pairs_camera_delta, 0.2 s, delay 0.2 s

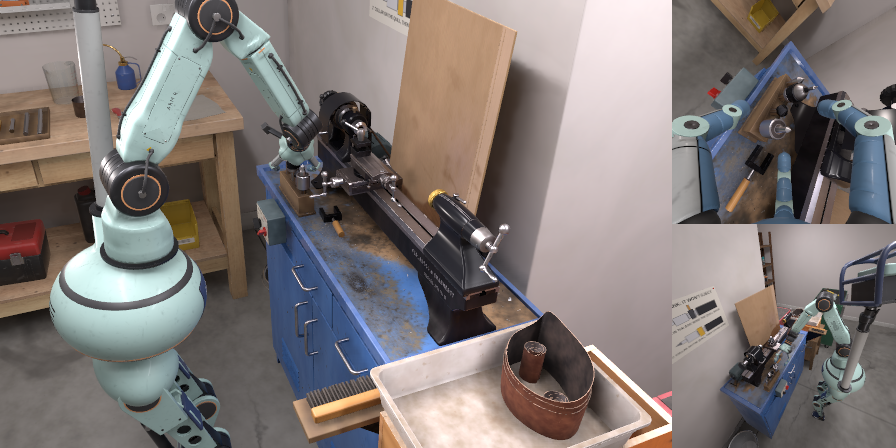R -116 -178 1675, -15 18 97, 84 -50 22, 86, tips 0 -51 146, 44 25 147, -44 26 146. Base. Camera 1755, 0 -85 -52

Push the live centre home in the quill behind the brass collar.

position x=+38 y=+54 z=+26 rotation rx=+2.9 ry=+17.5 rz=+32.4 grip=+1 thumb thumb_x=+0 thumb_y=+0 thumb_z=+0 index index_x=+0 index_y=+0 index_z=+0 middle middle_x=+0 middle_y=+0 middle_z=+0 | base forward=+0 left=+0 turn_left=+0.0
